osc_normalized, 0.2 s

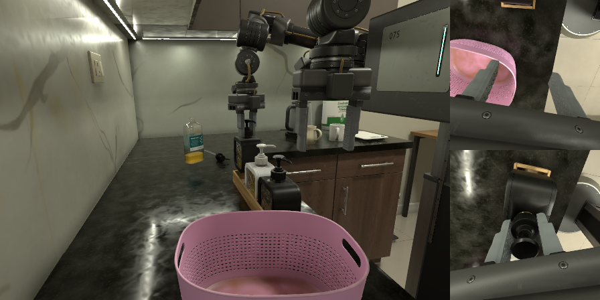R 494 -196 185, 0 0 -100, -88 -48 0, 33. L 434 183 231, 1 1 -100, -100 9 -1, 70. Camera 651 585 331, -11 -96 -25, -99 12 -3

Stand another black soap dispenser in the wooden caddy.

[-0.014, 0.003, -0.038, 0.000, -0.001, -0.003, 1.00, 0.000, 0.000, 0.000, 0.000, 0.000, 0.000, -0.28]
